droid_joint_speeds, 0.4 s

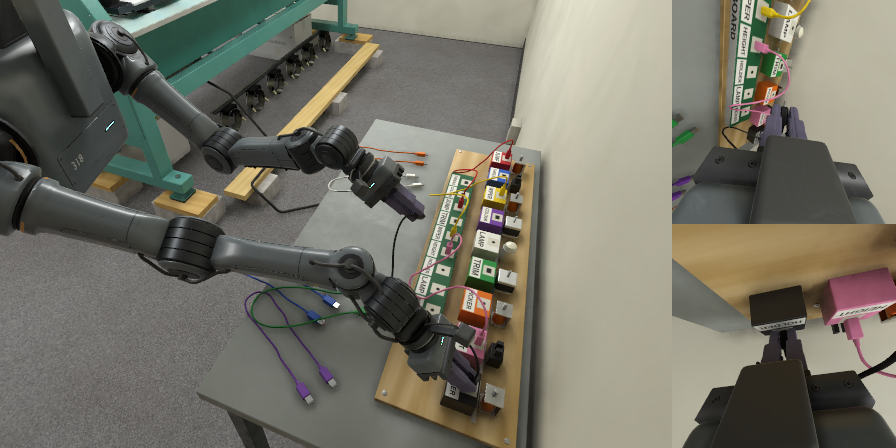R joints 57 -6 25 41 32 -40 147, 822 -365 72, 68 -24 -70, 34 94 0, 12. L joints 44 -11 -26 72 0 -59 110, 749 -63 188, 79 -28 -54, 55 -6 83, 12. Torso joints 387. Base. Camera 611 -672 734, -3 72 -69, 100 4 0

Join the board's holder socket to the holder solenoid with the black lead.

[0.02, 0.00, 0.00, 0.03, 0.01, -0.01, -0.02, 1.00, 0.01, 0.00, 0.00, -0.02, 0.00, 0.01, 0.00, 1.00, 0.003, 0.000, 0.000, 0.000]
